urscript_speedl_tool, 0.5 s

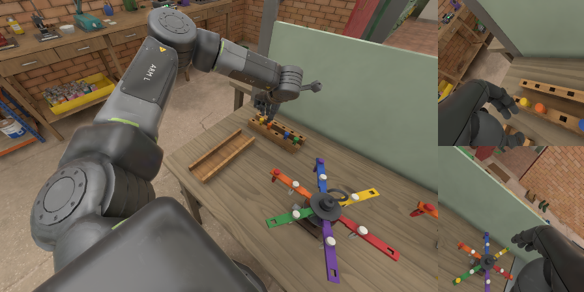R 494 78 10, 0 100 0, 71 0 71, 96, tips 15 -12 123, 21 106 124, 4 106 125, -13 107 122, -28 104 102. L 179 445 537, -1 100 -1, 12 -1 -99, 27, tips 15 -26 125, 24 -67 125, 6 -68 126, -10 -40 66, -21 -39 60. Base. Head 45 48. Camera 587, -1 75 66, 100 2 0

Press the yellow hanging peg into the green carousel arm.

speedl(in_tool([0.002, 0.001, 0.000, 0.00, 0.00, 0.00]), a=5) # right
rq_move(0) # right
set_thumb([0.000, 0.000, 0.000]) # right
set_index([0.000, 0.000, 0.000]) # right
set_middle([0.000, 0.000, 0.000]) # right
set_ring([0.000, 0.000, 0.000]) # right
set_little([0.000, 0.000, 0.000]) # right
speedl(in_tool([0.009, -0.115, 0.054, 0.00, 0.00, 1.14]), a=5) # left
rq_move(183) # left
set_thumb([0.000, 0.000, 0.000]) # left
set_index([0.000, 0.000, 0.000]) # left
set_middle([0.000, 0.000, 0.000]) # left
set_ring([0.000, 0.000, 0.000]) # left
set_little([0.000, 0.000, 0.000]) # left
set_base([0.000, 0.000, 0.000])
set_head([0.00, 0.00])
